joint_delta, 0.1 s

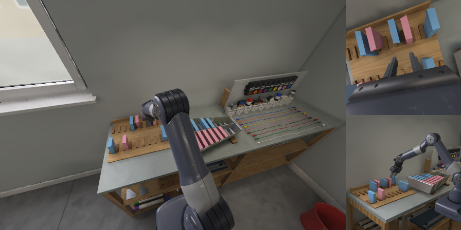R joints -14 49 70 -12 34 22, 686 126 158, 48 0 -88, 1 -100 1, 35. Torso joints 576. Base. Camera 23 132 760, 73 -20 -65, -26 -97 0

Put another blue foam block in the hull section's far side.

R451554401473545558500 B500500500
